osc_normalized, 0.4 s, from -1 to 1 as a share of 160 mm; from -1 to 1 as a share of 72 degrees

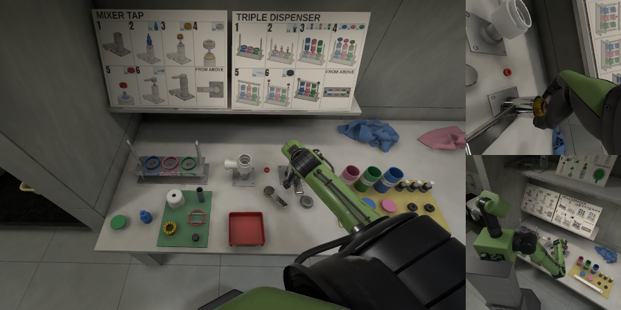R 458 -451 116, 4 -56 -83, 100 5 1, 29, tips 15 16 124, 15 77 125, 7 43 74, -10 40 66. Base. Head -25 53. Camera 117 -31 787, 55 -25 -80, -42 -91 0

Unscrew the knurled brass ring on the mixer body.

[0.006, -0.010, 0.005, 0.263, -0.106, -0.565, 0.40, 0.000, 0.000, 0.000, 0.000, 0.000, 0.000, 0.000, 0.000, 0.000, 0.000, 0.000, 0.000, 0.000, 0.000, 0.000, 0.000, 0.000]
